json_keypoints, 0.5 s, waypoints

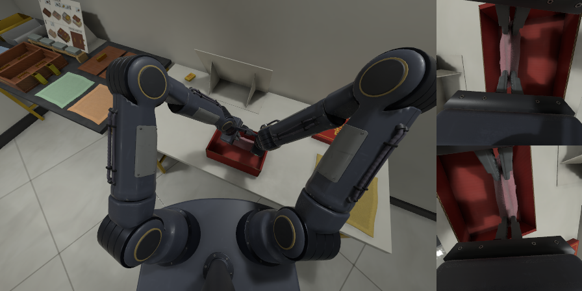R 432 -176 105, 41 -2 -91, 81 -45 38, 7. L 473 -90 106, 23 -35 -91, -81 45 -38, 7. Base. Head 0 60. Camera 40 -1 777, 50 0 -87, 0 -100 0
{"right": {"points": [382.7, -173.5, 214.6, 421.4, -169.7, 100.3, 443.5, -182.0, 110.6]}, "left": {"points": [445.2, -48.3, 214.7, 461.7, -84.0, 100.5, 484.0, -96.3, 110.8]}, "base": [0.0, 0.0, 0.000], "head": [0.000, 1.045]}

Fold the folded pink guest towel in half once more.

{"right": {"points": [367.4, -169.4, 185.7, 391.3, -156.4, 68.1, 413.1, -168.7, 74.0]}, "left": {"points": [430.5, -44.4, 185.8, 432.4, -71.0, 68.1, 454.2, -83.1, 74.0]}, "base": [0.0, 0.2, 0.000], "head": [0.000, 1.044]}
